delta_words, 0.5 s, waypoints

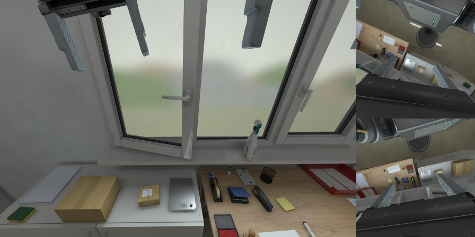R 135 -23 144, 0 100 0, -100 0 -1, 110. L -108 -8 219, 26 95 -19, -95 22 -20, 96. Camera 1626, 0 43 90, 100 0 0

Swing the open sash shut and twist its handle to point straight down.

R near 1 L right 55 down 54 away 139 tipaway 2 ccw 27 tipright 23 close 46
